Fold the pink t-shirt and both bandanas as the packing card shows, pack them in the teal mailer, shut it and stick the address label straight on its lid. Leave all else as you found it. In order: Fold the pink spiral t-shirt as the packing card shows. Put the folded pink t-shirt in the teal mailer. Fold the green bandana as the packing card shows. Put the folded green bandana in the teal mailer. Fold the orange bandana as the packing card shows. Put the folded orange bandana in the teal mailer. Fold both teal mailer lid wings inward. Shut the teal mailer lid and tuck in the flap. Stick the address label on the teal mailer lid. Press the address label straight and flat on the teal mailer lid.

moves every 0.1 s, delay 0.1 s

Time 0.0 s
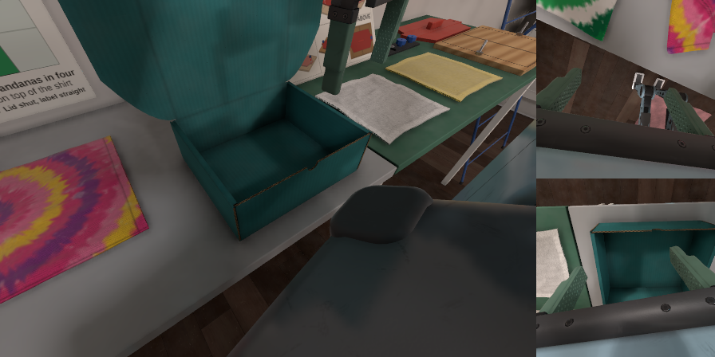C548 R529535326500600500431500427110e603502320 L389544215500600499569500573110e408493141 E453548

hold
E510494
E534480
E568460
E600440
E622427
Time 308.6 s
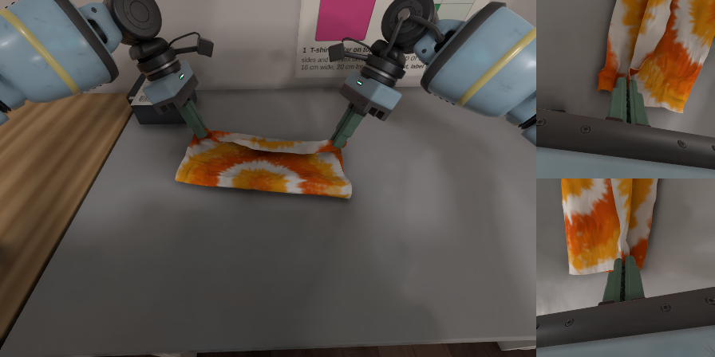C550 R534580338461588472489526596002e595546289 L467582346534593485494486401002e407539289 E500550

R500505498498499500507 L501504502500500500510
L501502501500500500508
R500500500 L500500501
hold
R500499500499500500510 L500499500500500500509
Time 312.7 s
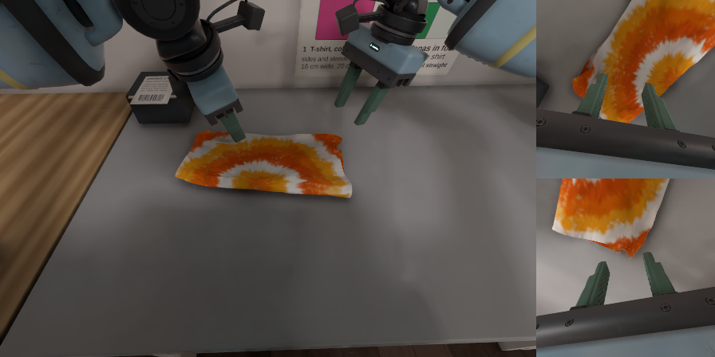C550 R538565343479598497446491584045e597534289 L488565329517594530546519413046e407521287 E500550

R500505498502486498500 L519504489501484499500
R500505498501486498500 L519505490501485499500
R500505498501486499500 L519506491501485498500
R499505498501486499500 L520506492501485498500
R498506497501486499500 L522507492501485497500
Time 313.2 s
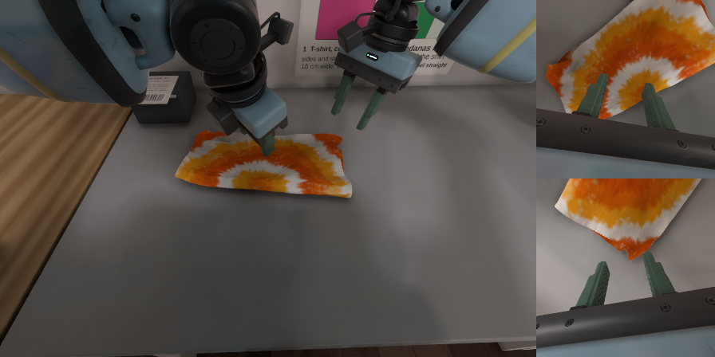C550 R538568342483598494426491566045e596535289 L498568324510593536569519430046e418519290 E500550

R498507497501485498500 L524507493502484496500e527498505
R498508497501485498500 L525509493502484496500e529497504
R498509497500485499500 L526509493503484496500
R498510497500484499500 L527510493503483495500
R497509497501484499500 L527509494503483494500
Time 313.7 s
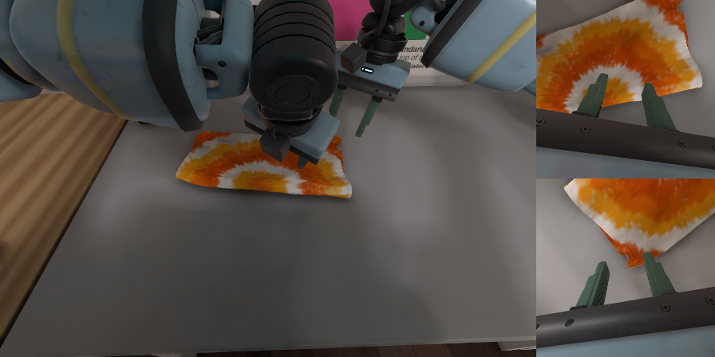C550 R537573340488599491410493543045e594537290 L511573320505591542588516455046e434519292 E500550

R497509497501485498500 L526510493503484494500
R497509497500486498500 L525509494503485495500
R497508497500486499500 L524509495503486495500
R497507497501487499500 L522508495502487495500e527504498
R498507498501489499500 L520507495502488496500e523503497
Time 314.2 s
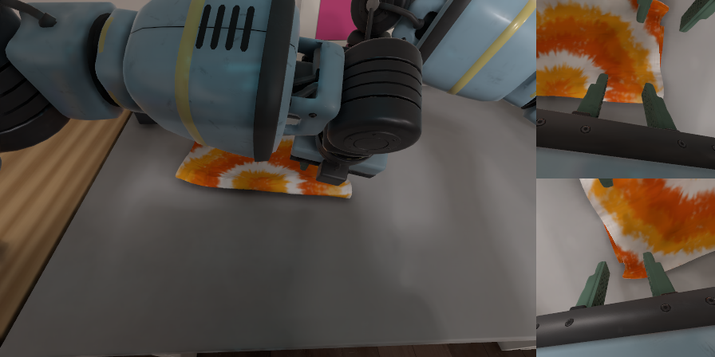C550 R536577339493599490401495516045e592538291 L525578317501588548598509483046e449523292 E500550

R498506498500490499500 L517506496502490497500e522504497
R498506498500492500500 L514506497502492497500e518503497
R498503499500494500500 L511504498502493497500
L506502498
R500500500500499500500
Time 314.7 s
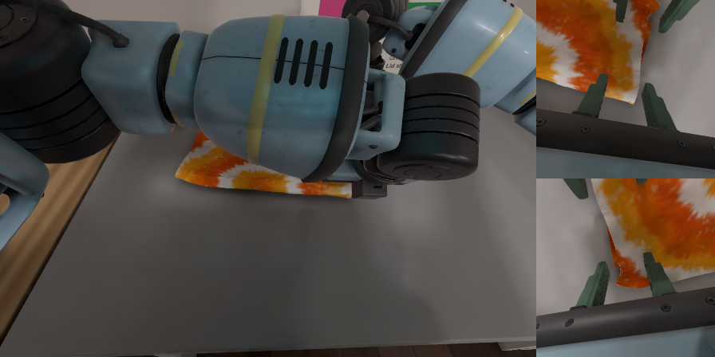C550 R534580338496599489400496501045e591539291 L533581315497586550600503500046e458524291 E500550

hold
hold
R500505500 L500504500
R500510499 L500509500
R500514499 L500513500
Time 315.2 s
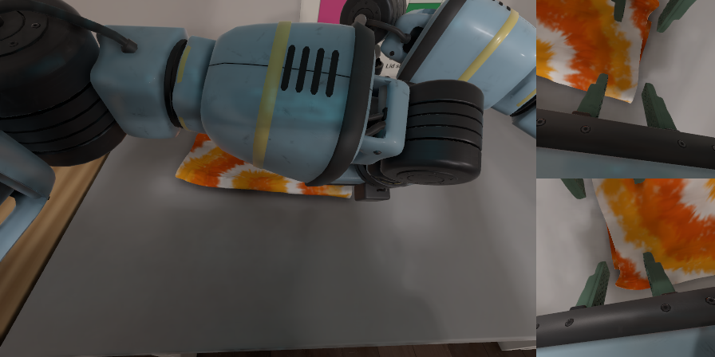C550 R535582338496599489400496501045e591540291 L533582315497586550600503499046e458525291 E500550

R500514500 L500514500
R500512500 L500512500
R499509500500500500496 L500508500500500500495
R499505499 L500504500
R498504499500500500491 L499503500499500500496
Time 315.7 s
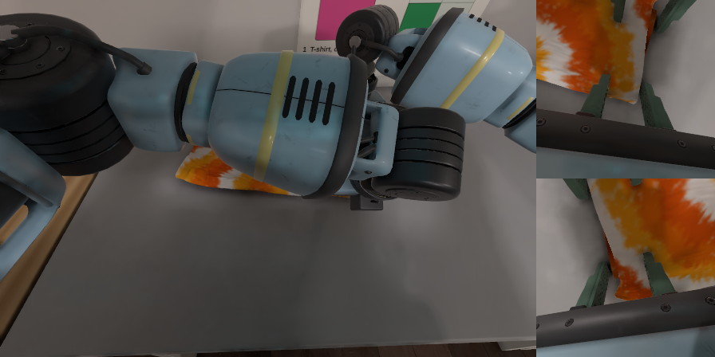C550 R535587338497599490400497501042e591543291 L533587315497586551600503499041e458528292 E500550

R496504499 L498503501499500500500
R495504500499499501495 L498503501500500500496
R495504500 L497503500
R496504500500500500495 L497503500499500500495
R495504500 L497503501
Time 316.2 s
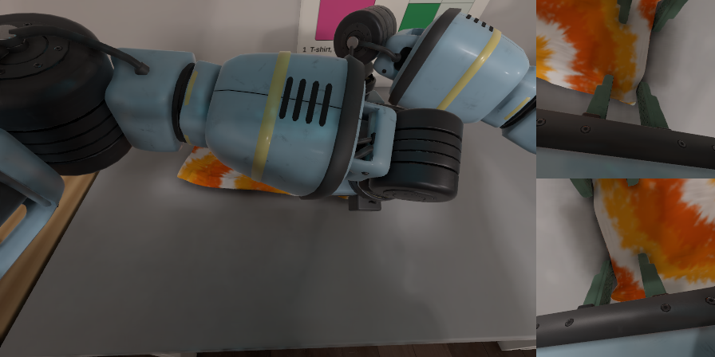C550 R533586338497599490400497500028e590543291 L532587315497586551600504499028e457528292 E500550

R496504500499500500496 L497503501499500500496
R497504500 L496503501
R497504500500500500495 L496503501500500500496
R496504500500500500500 L496503501
R497504500499500500496 L496503501500500500495
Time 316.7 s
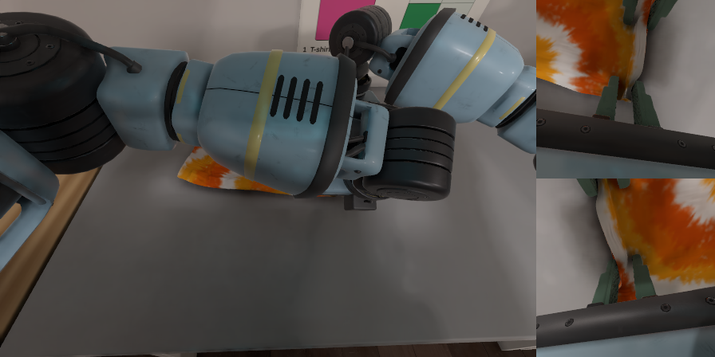C550 R532586338496599490400496500019e590543292 L531587315497586551600504499020e456527292 E500550

R497504500 L496503501
R497504500499500500494 L497503501499500500494
R496504500 L496503501
R496504500500500500494 L496503501499500500494
R497504500500500500494 L496503501500500500495
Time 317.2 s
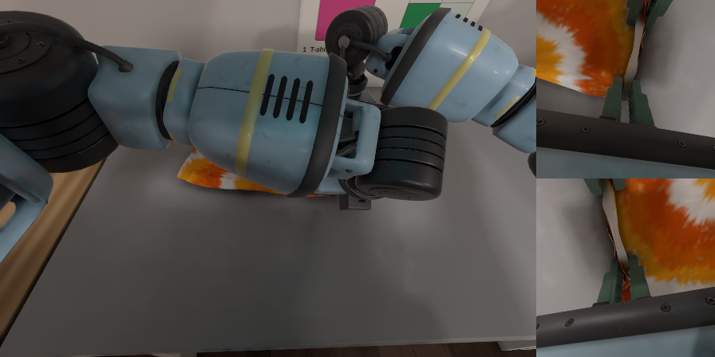C550 R530586338496599490400496500009e588543292 L529587315497586551600503499007e454527293 E500550

R497504500
hold
L498503500
R499501500499500499500 L498501500
R498497500 L497497501
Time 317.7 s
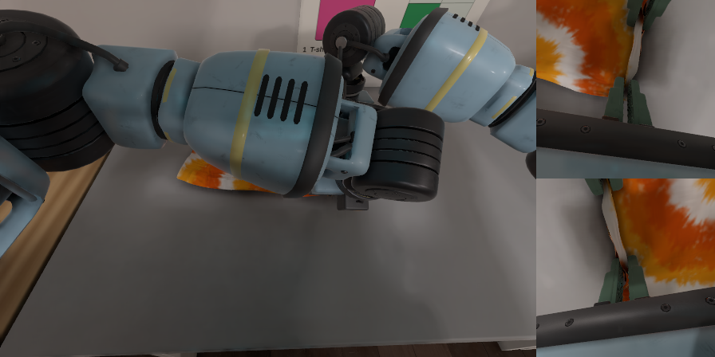C550 R530586338496599490400497500007e588543292 L528587315498586551600503499007e454527293 E500550

R497491501500500499500 L496492501499499499500e494493500
R496485501500500499500e494488502 L496487501499499498490e493490500
R496482501500500498500 L496484501
R496482501 L496484501500500499500
R496486501500500499500 L496487500500500499500
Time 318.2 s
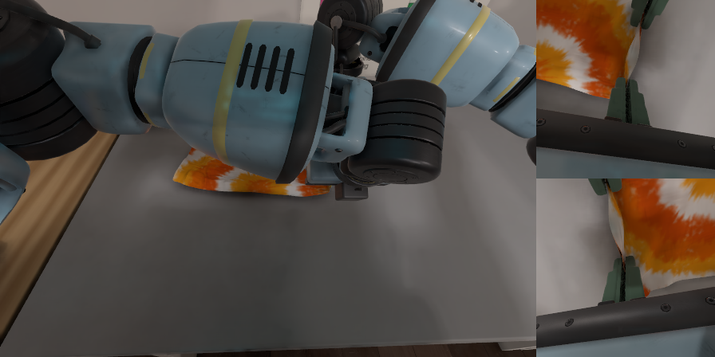C550 R528579338499599490400499501003e584538293 L526580316499586550600501500003e450523292 E500550

R497489501500500499500 L498489500500500499500
R499494500 L499494500
hold
hold
hold
R504498500 L503498500
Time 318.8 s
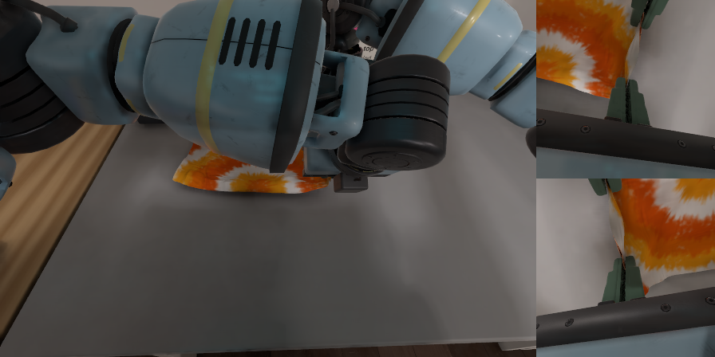C550 R527576338500599489400500500003e583536293 L526577316500586550600500500003e449522292 E500550

R508496500 L507496500
R511493500e507491498 L512494500
R512492500e510487496 L514493499
R513491500e509488497 L513491499
R513491500 L512491499
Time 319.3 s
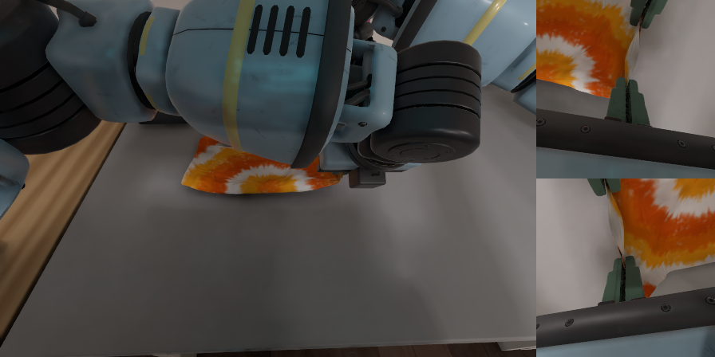C550 R533573338500599489400500501003e587532292 L531574316500586550600500500003e455521291 E500550

R510489500 L509489500
R506489500 L506489499
R499486501e499488498 L499487500500501500500
R492484501501501500500e493482499 L493485501e492490499
R485482502e488483501 L486482501501501501500
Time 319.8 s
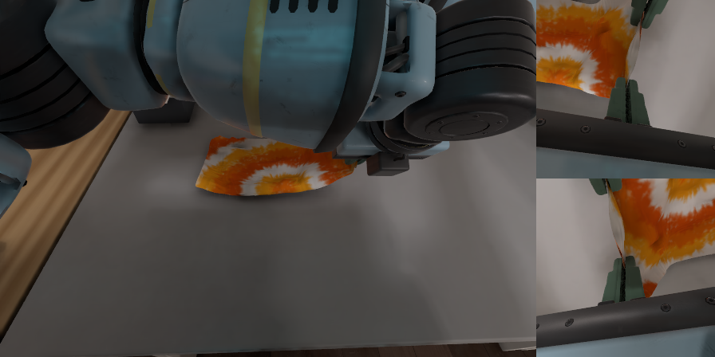C550 R534565338499599490400500501003e588526291 L533567316500586550600501499003e455517290 E500550

R481480503502502500500 L481480502502501501500
R478485502502502501500 L477484502502502502500
R476486503502502501500 L476486503501502502500
R476490503502502501500 L475491502501502503500
R475493503502502501500 L474493503502502503500e477492499
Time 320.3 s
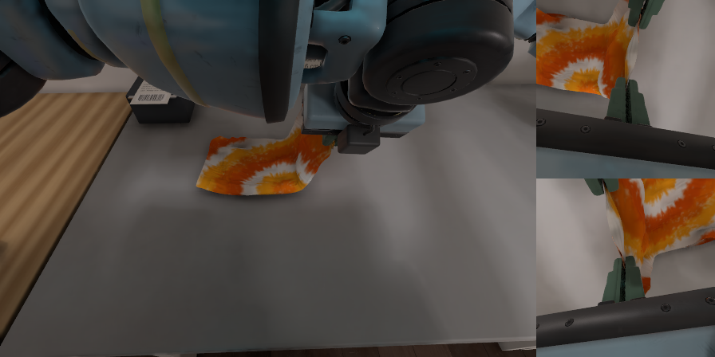C550 R522557339498600493400498504003e578521292 L521559317499585553600504496003e444512290 E500550

R474495504502502501500 L472495503502502503500e475494499
R472496504502502502500 L470496503501501503500e473496499
R471497504502503502500 L469497504501501503500e473496498
R473499503502503502500 L471498503501502503500
R474502503502502502500 L472502503501502503500
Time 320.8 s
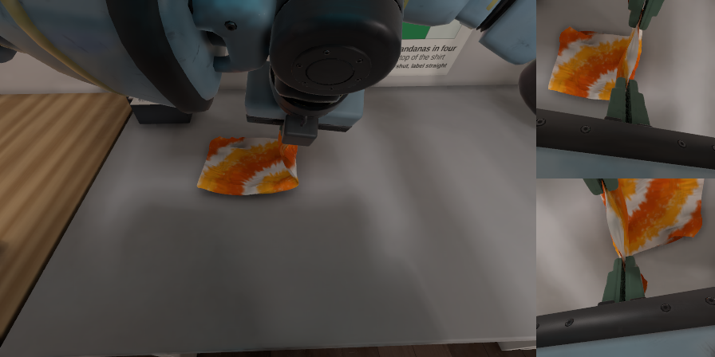C550 R508556341495600497401495509003e566520293 L505557319496583556599509493003e430510289 E500550

R474506503501502502500 L473506503501502504500
R475511503501503501500 L473511503501502504500
R476514503502503501500 L474514503502502503500
R478516502502502502500 L477516503502502503500
R480516502502502502500 L480516502501502503500e484504497
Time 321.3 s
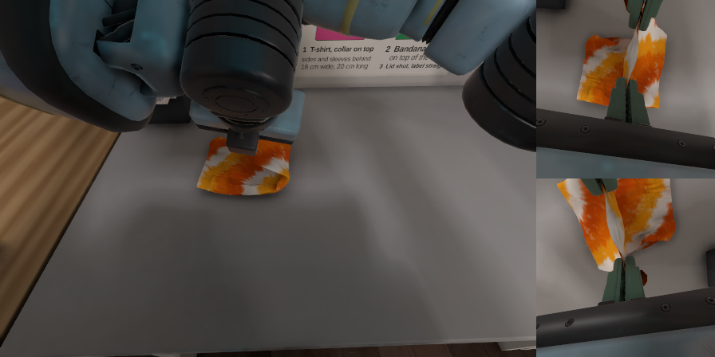C550 R494561342492600499401492513003e555523293 L491563320494581559598515489003e417514288 E500550

R484515502501502501500 L483515502501502502500
R486514501501502501500 L484514502501502502500
R487515501501502501500 L485515502500501502500
R489514502501502501500 L488514502500501502500
R492512501 L490512501500501502500
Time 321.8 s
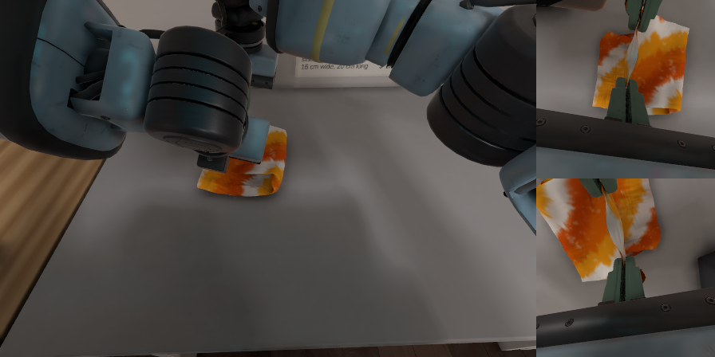C550 R487569343490600502402490517003e550527293 L483571321492580560597519487003e410517287 E500550

R494509500500501501500 L493509500501501501500
R497505500 L496505500
hold
hold
hold
R496505499 L498505499
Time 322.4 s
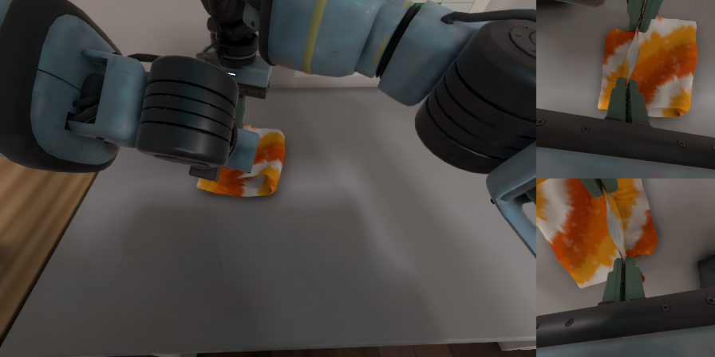C550 R485572344489599502402489518003e549528293 L481573321492579560597520486003e408519287 E500550

R493510497500499501500 L496510497499499501500
R490514496500498502500 L494513496499498501500
R489514496499498502500 L494514496
R489512496499498502500 L494512496500499501500
R491509497499498502507 L495509497499499501510
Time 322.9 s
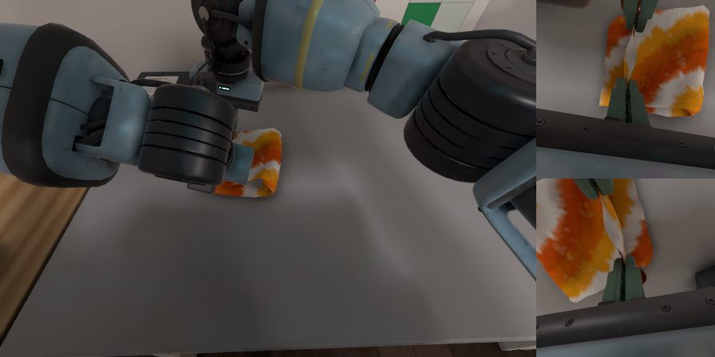C550 R480578342487599500402487515003e547532293 L478579320490580560597521488003e407522287 E500550

R496505498 L497505499499499501506
R498502499500500501512 L498501500500500501507
R499499500
R499499500500500500510 L499499500500500501513
R499499500500500501500 L499499500
